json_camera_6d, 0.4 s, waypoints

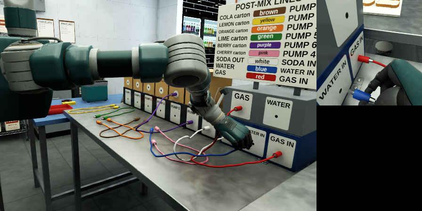R 312 144 826, 45 72 52, 59 20 -79, 4, tips 17 34 124, 15 61 126, 7 45 62, -10 43 56, -22 42 51. Base. Camera 1195, 3 -97 -23
{"arm": {"position": [0.312, 0.144, 0.826], "rotation": [0.672, -0.662, 0.332, 0.585, 0.199, -0.786], "gripper": 0.004, "thumb": [0.017, 0.034, 0.124], "index": [0.015, 0.061, 0.126], "middle": [0.007, 0.045, 0.062], "ring": [-0.010, 0.043, 0.056], "little": [-0.022, 0.042, 0.051]}, "base": [0.000, 0.000, 0.000]}

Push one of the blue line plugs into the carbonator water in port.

{"arm": {"position": [0.321, 0.146, 0.835], "rotation": [0.684, -0.622, 0.381, 0.608, 0.198, -0.769], "gripper": 0.000, "thumb": [0.017, 0.045, 0.121], "index": [0.017, 0.049, 0.121], "middle": [0.007, 0.045, 0.063], "ring": [-0.010, 0.043, 0.056], "little": [-0.022, 0.041, 0.051]}, "base": [0.000, 0.000, 0.000]}
